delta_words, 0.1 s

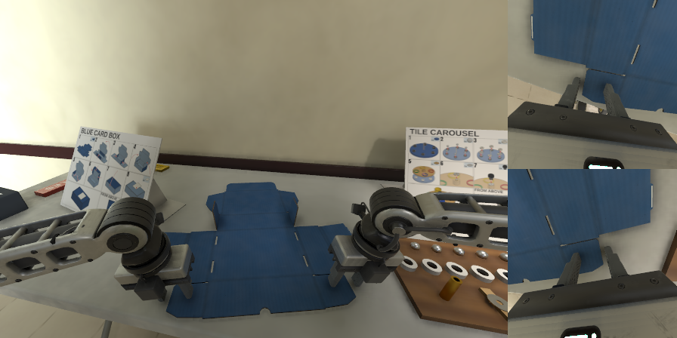R 200 387 262, -10 99 14, 99 9 6, 45. L -162 388 236, 8 99 14, 99 -9 6, 45. Base. Camera 409, 0 42 91, 100 0 0

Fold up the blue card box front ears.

R left 7 down 5 L right 8 down 5 tipaway 0 B500500500
